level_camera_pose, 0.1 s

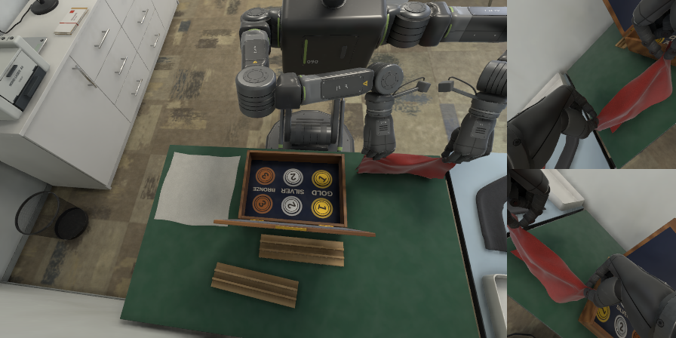R 274 697 366, 0 100 0, 6 0 -100, 0, tips 15 36 124, 17 50 125, 6 45 63, -10 43 56, -22 42 51. L 461 697 346, 0 100 1, 29 -1 96, 0, tips 16 -39 123, 17 -54 124, 6 -45 63, -10 -43 56, -22 -42 51. Base. Camera 835, -10 89 43, 99 11 0
R569674342500600500506500400000t500500500i500500500m500500500r500500500l500500500 L615674336500600501529499596000t500500500i500500500m500500500r500500500l500500500 B500500500

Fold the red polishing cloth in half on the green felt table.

R568681335500600500506500400000t501510497i501492497m500500501 L615681330500600501529499596000t500494498i501505499l501500500
